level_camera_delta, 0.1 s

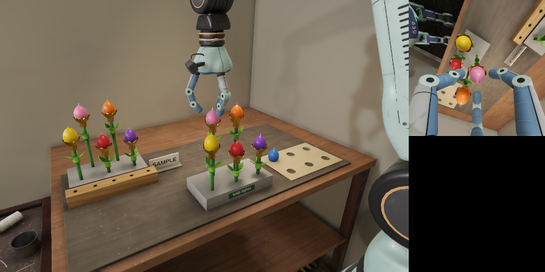R 17 203 627, 0 100 0, -49 0 87, 51, tips 0 -33 146, 29 17 146, -29 17 146. Base. Camera 452, -1 41 91, 100 2 0

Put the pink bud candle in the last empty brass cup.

R500458500500500500516t500487501i511506501m489506501
